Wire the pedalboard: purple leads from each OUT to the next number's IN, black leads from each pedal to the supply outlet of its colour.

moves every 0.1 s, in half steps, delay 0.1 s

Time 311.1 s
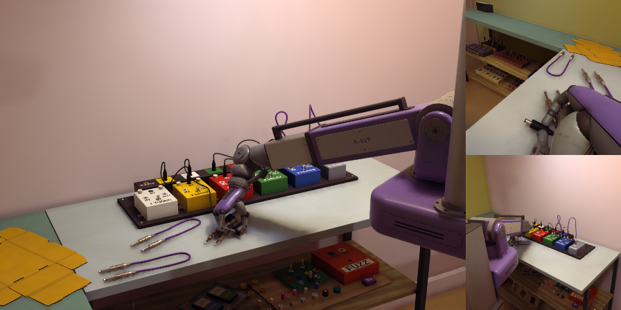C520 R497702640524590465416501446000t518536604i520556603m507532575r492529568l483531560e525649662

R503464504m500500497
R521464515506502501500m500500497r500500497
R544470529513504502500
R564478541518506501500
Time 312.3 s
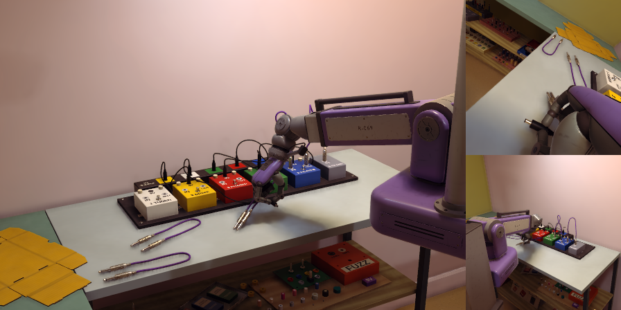C520 R525688667518598493409514460000t517537605i520556603m507533570r492528565l483531557e557629667

R521470584527510501500
R502464583527508501500
R486458582527510501500
R468452571527510501500
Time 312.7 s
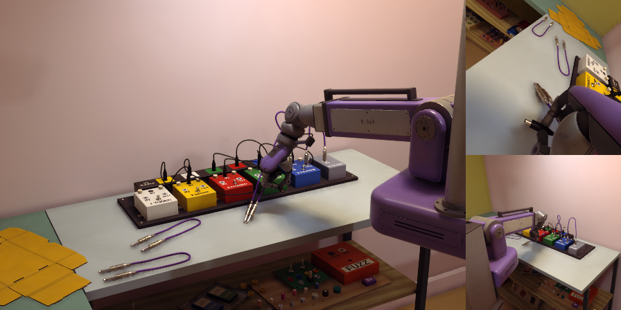C520 R528682684518598509407520469000t517537605i520556603m507533570r492528565l483531557e559622672

R453448555527510501500
R459460534519506503500
R480480516
hold
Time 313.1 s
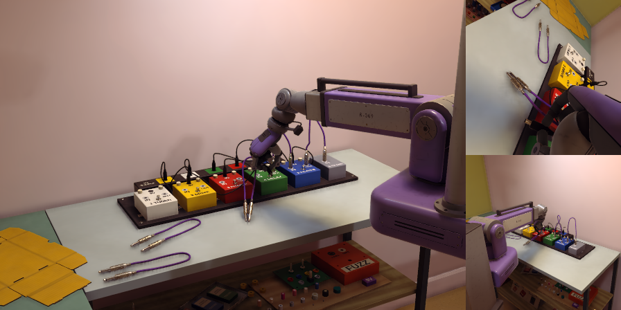C520 R521674694518596522405522478000t517537605i520556603m507533570r492528565l483531557e553616674

R502498500502500500500
hold
hold
hold
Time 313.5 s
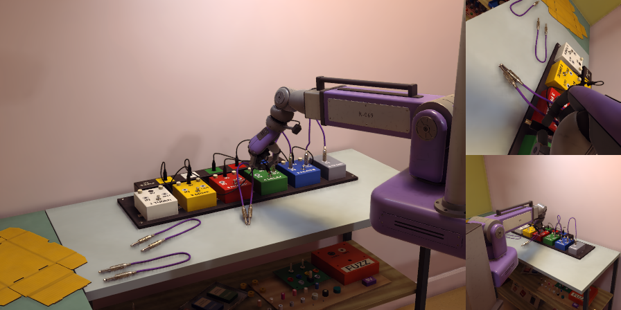C520 R521673694518596523405523478000t517537605i520556603m507533570r492528565l483531557e553616673

hold
hold
R498480502506502501500
R497456505513506502500
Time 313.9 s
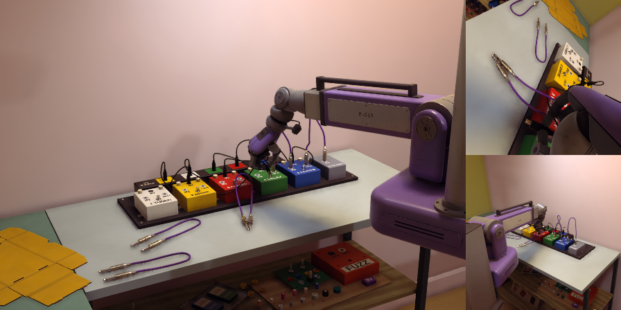C520 R521673694518596523405523478000t517537605i520556603m507533570r492528565l483531557e553615673

R495432509521508502500
R496418511525510502500
R490410514527510503500
R486408515527510503500
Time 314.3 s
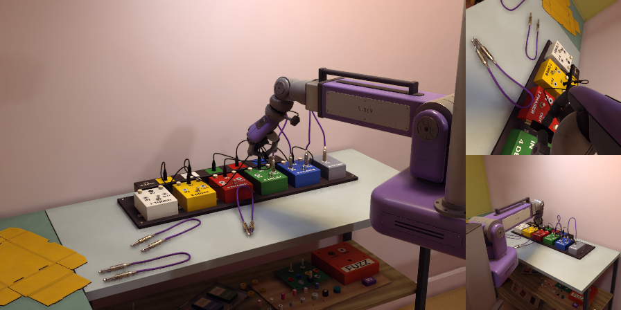C520 R519662696518592534404524486000t517537605i520556603m507533570r492528565l483531557e553607668

R483410517529512503500
R479410518529512501500
R477412520529512501500
R477416520527510501500
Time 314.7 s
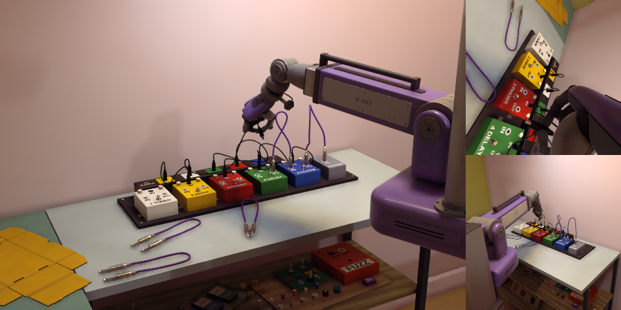C520 R515641701520584551403524499000t517537605i520556603m507533570r492528565l483531557e549592661

R481428518523508502500
R486444513519506503500
R493468507
hold
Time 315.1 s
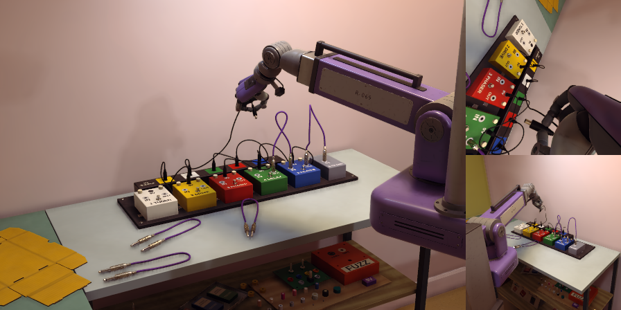C520 R512628704522577560403522507000t517537605i520556603m507533570r492528565l483531557e546586658

hold
hold
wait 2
R500500502
hold
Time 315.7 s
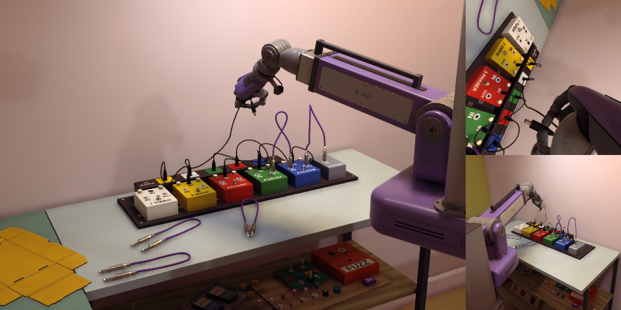C520 R511627704522576562403522508000t517537605i520556603m507533570r492528565l483531557e546586658

hold
hold
R482500501504502501500
R458504505508504501500
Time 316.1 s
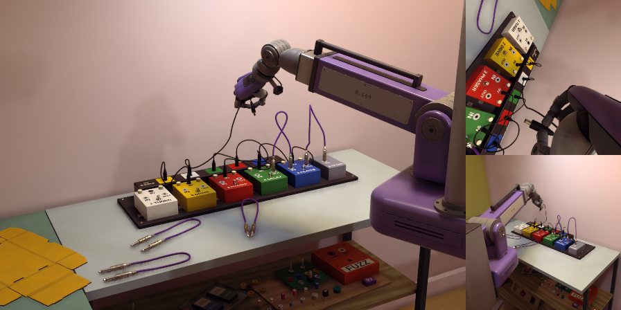C520 R511627704522576562403522508000t517537605i520556603m507533570r492528565l483531557e546586658

R435506510513506502500
R419508512517506503500
R411508514519508503500
R407510512519508503500
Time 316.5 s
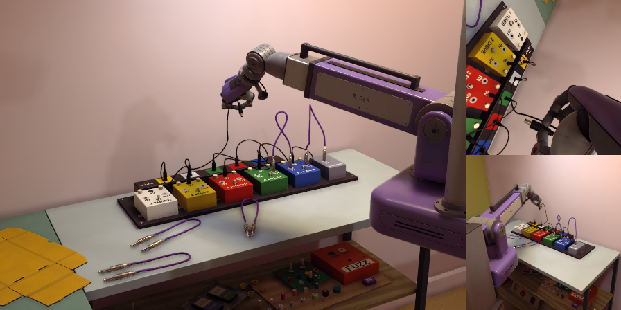C520 R497629707524570568403520514000t517537605i520556603m507533570r492528565l483531557e530590657

R406510511519506505500
R408514508519506505500
R409518504519506505500
R409522500519508505500
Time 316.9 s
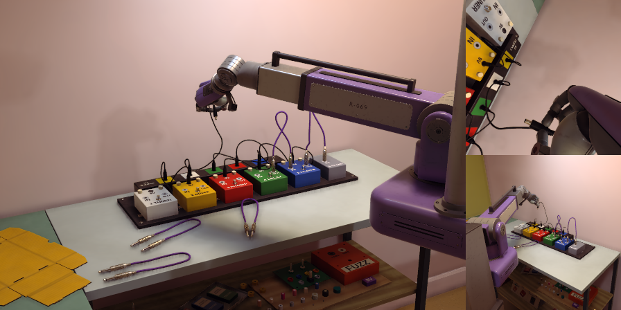C520 R478631709526561575404515522000t517537605i520556603m507533570r492528565l483531557e511596655

R412526495517508503500
R413532489517506503500
R416536482519506503500
R419542478519506505500
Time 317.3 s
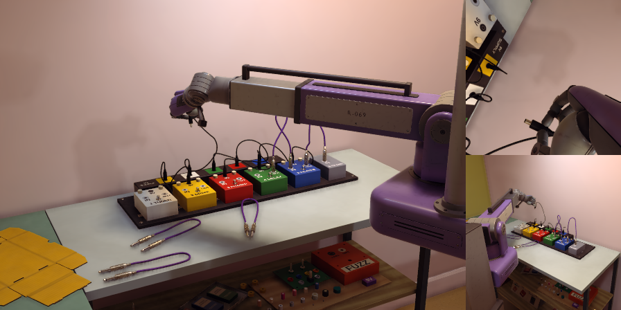C520 R462636708529554579405511528000t517537605i520555603m507533570r492528565l483531557e497603652

R422546475519506505500
R426550472519506505500
R431556467519508503500
R439562466517508503500
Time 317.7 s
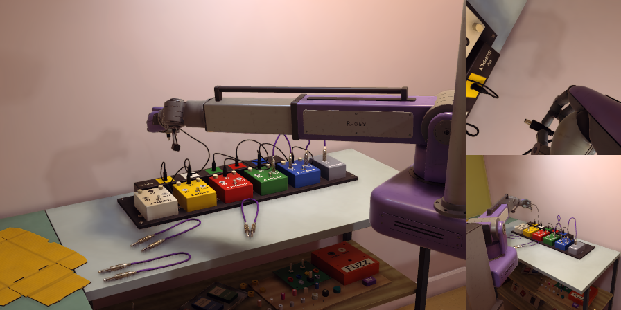C520 R444647703532542585406504534000t517537605i520555603m507533570r492528565l483531557e476621643

R451570464517508503500
R465576464519506503500
R481582463519506503500
R491580463517506503500
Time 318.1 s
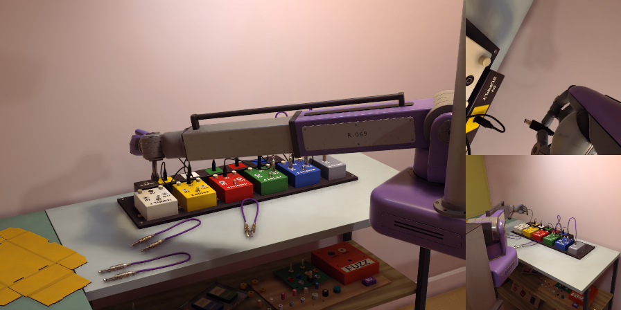C520 R435659696536533587408498539000t517537605i520555603m507533570r492528565l483531557e467635636

R499568470515506503500
R502552475511506502500
R501528486
R501510494
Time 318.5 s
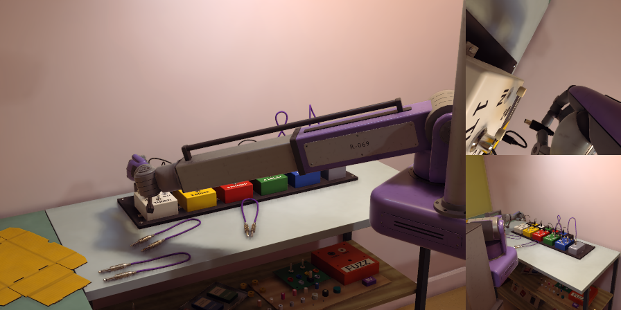C520 R433674690540524589410492542000t517537605i520555603m507533570r492528565l483531557e463653629

R502500500500500500500
hold
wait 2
R504496499
R504494499
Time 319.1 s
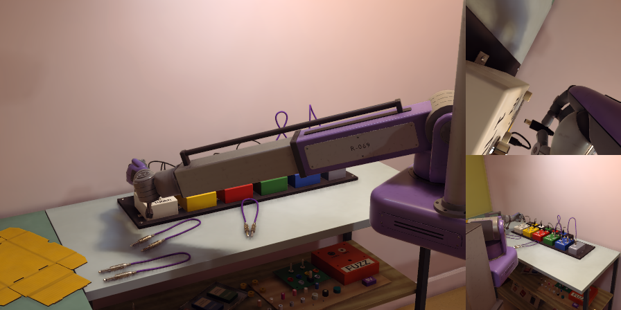C520 R433675689540524589410492543000t517537605i520555603m507533570r492528565l483531557e463654628

hold
R502496502
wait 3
R502500502494500503500
R505504503487500506500
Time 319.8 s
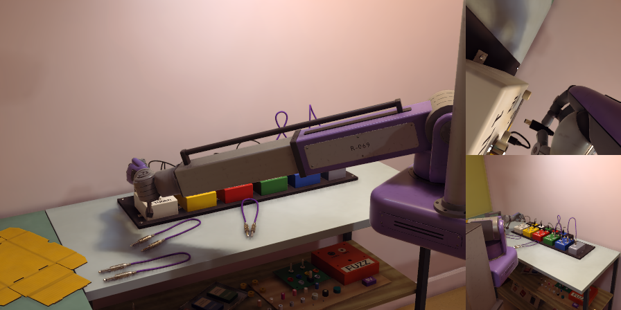C520 R433674689540524589410492543000t517537605i520555603m507533570r492528565l483531557e463653629

R505506505481500509500
R505508507477500510500
R505506507479500510500
R505506505483500509500
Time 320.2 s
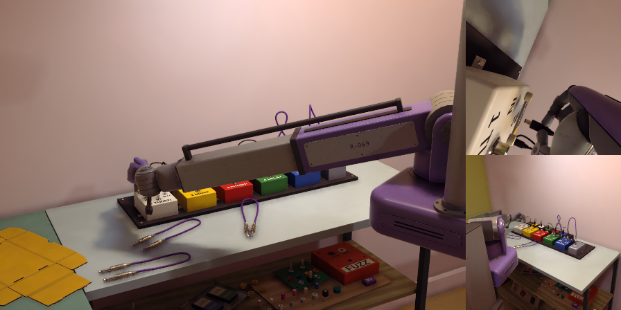C520 R434677690538538584410492544000t517537605i520555603m507533570r492528565l483531557e464649632

R505506503489500506500
R502508502
R502510500
R502510498498500500500
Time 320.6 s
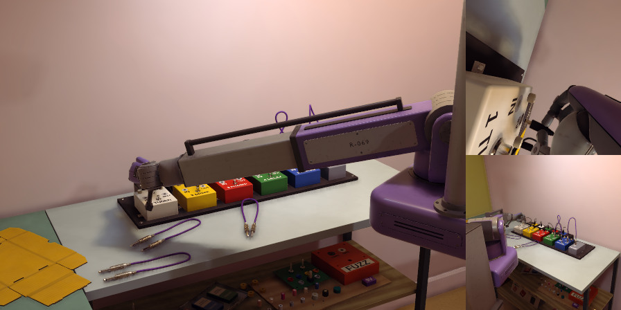C520 R434679691537544582411492544000t517537605i520555603m507533570r492528565l483531557e465649633

R499506494
R498504490
hold
hold
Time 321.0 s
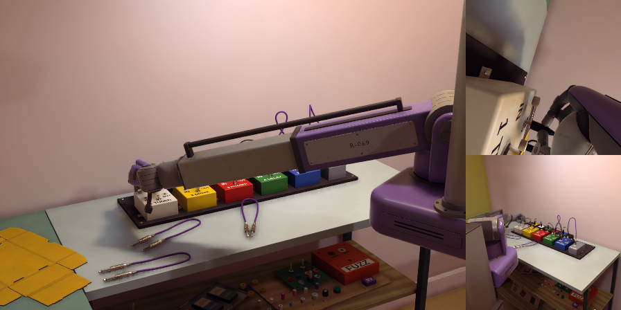C520 R433681690537545581411492544000t516537605i520556603m507533570r492528565l483531557e464650632

hold
R502506500t505520485i504483488
R502510502t505522483i504482486
R502514502
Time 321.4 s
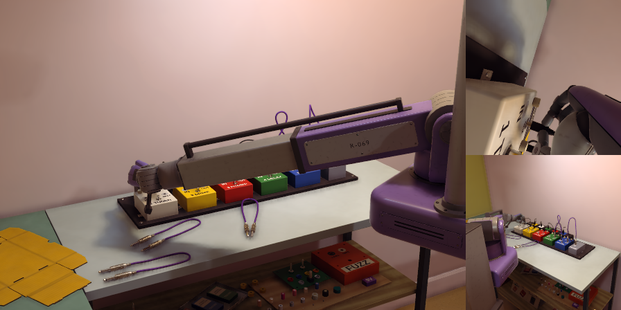C520 R433681689537545581411492544000t516537605i519555603m507533570r492528565l483531557e464651632

R503518504
R503520504
R505520505
R505518505
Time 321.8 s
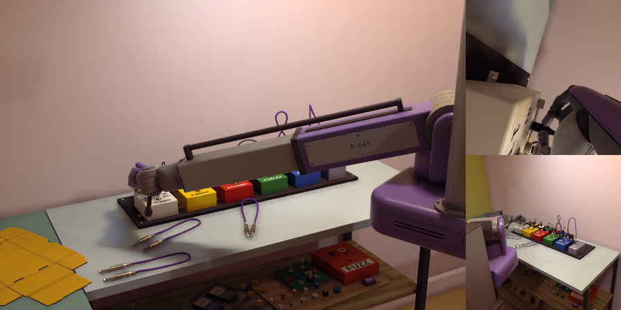C520 R433683689536545582411492544000t516537605i519556603m507533570r492528565l483531557e464652632

hold
hold
R505506505t503512493i502490494r500500499
R505498505t501500500i500499500r500500499
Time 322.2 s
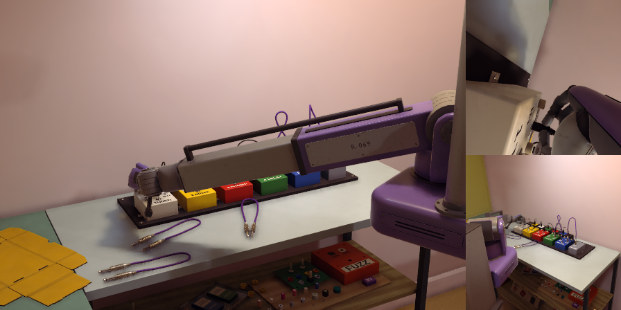C520 R433683689536545582411492544000t515537604i519556603m507533570r492528565l483531557e464652632

R505496505t500499500i500501500r499500500
R505496505r499500500
Rt499499499r500500499
R503496506t500499499i500501500r500500499
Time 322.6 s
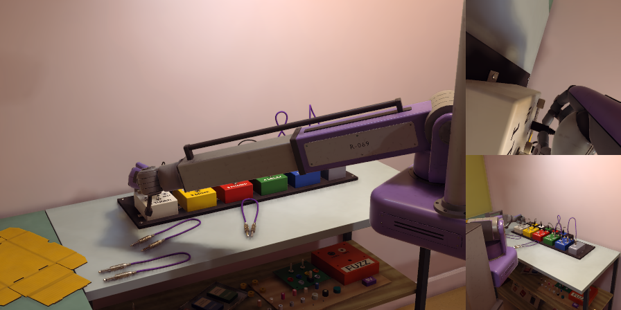C520 R433682690536545581411492544000t516536605i519558603m507533570r492528565l483531557e465651632

Rt499495500i499505502m500500501r500500501l500500501
R502494502t500491499i498510503m500502505r500500504l500499504
R498484486t500489501i497513503m500502510r499502509l499500508
R490470467t502495500i499507501m500500510
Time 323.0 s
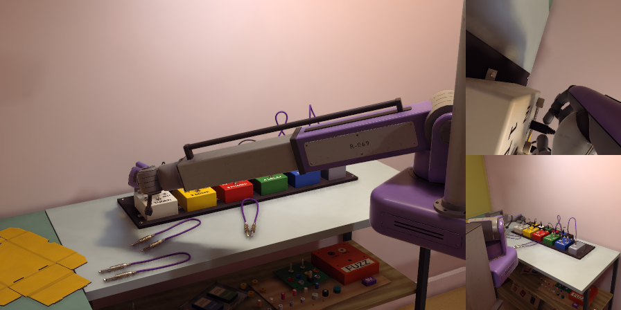C520 R433681689537545581411492544008t515527604i518566605m507534575r492529569l483530561e464650632

R496454456494496501500t502500500i500502500m499502509
R510442456485494505500t501500499i500501500r500501503l500502506
R532440464475490507500t500496500i499504500m499503504r500501504l500502506
R550442473467486508500t499492502i499508500m500501503l500501502
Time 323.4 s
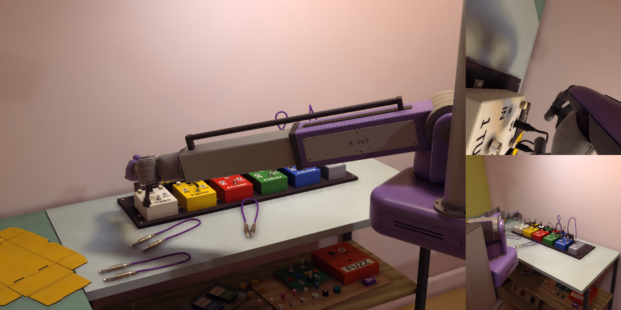C520 R434672681532553578409494541013t517525604i517571605m506536583r492531576l482531568e469638626

R561454479463484511500t498490503i498510502l500501502
R562466481463484511500t498489507i498510507m500500502l500501502
R562476483461484509500t499488511i499511512
R562480483461484509500t500489513i500511514
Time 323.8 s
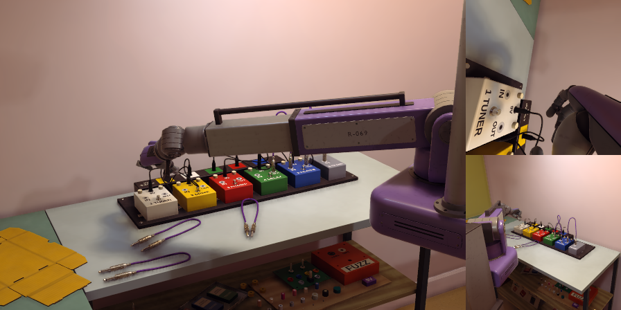C520 R446665676520573565405498531033t515512612i515583612m506536586r492531578l482532570e487623630

R562486483463486509500t499492510m500500501
R562490481463486511500t500496506
R562496481461486509500
R564500483461484509500t501499501
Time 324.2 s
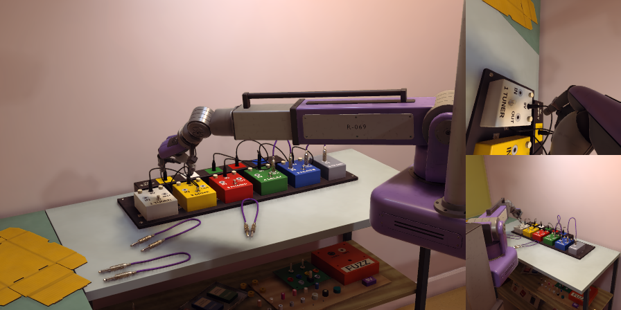C520 R456664672510587548403498523045t515504622i516591622m506536587r492531578l482533570e500617635

R564506483461484509500
R562512483461484509500t500499500
R560518483461484509500
R558524486461484509500
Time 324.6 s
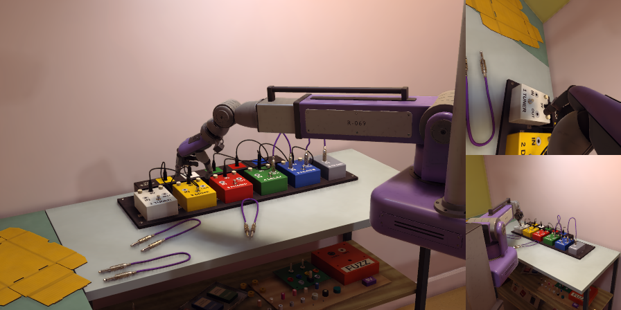C520 R469667667499598522401497511045t515503622i516591622m506536587r492531578l482533570e520615645

R558528486461484509500
R558534486461484509500
R556536484461486509500
R554540484461486509500
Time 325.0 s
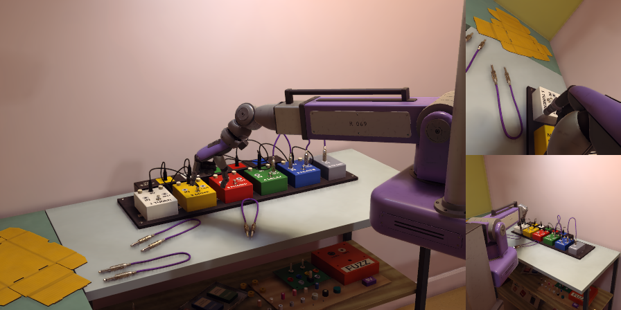C520 R480673663492600495400492502045t515503622i516591622m506536587r492531578l482533570e532622654

R552542487461484509500
R552542487461484509500
R552542487461484509500
R550542485463484509500
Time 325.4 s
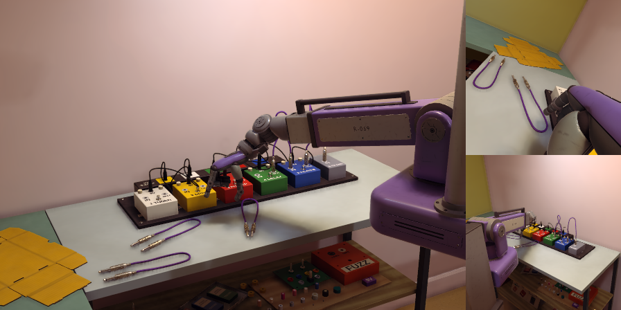C520 R490681659487594468401484494045t515503622i516591622m506536587r492531578l482533570e542633663

R545536488468486506500
R533528490476490504500
R519516495486494502500
hold
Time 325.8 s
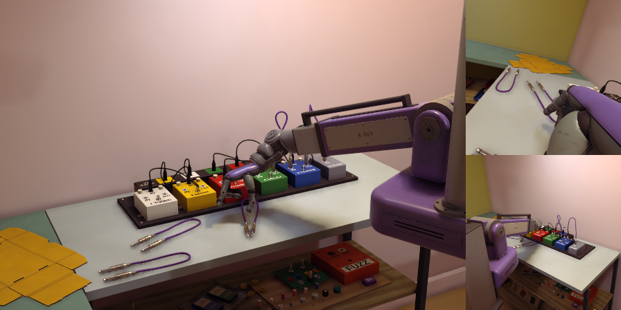C520 R496687656486587453403479491045t515503622i516591622m506536587r492531578l482533570e546641668

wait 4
R502500500
hold
hold
R500500502
hold
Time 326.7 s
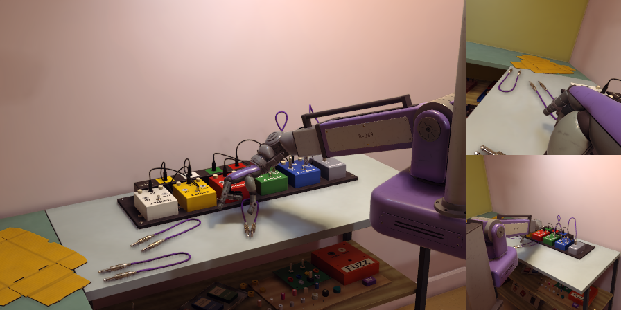C520 R497687656486586451403479490045t515503622i516591622m506536587r492531578l482533570e546643669

hold
R502512498
R502526498
R502536498
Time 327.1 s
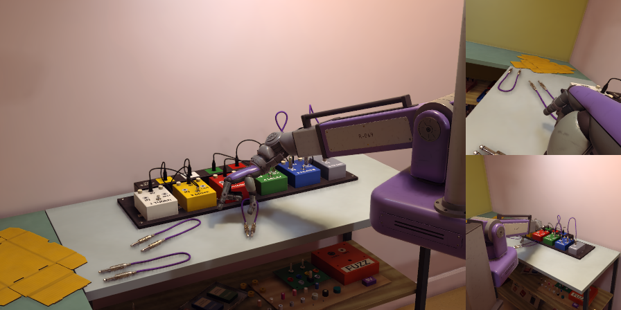C520 R496689656486586451403479490045t515503622i516591622m506536587r492531578l482533570e546645669

R504534497500498500500
R505526493
R510516486
R522508484
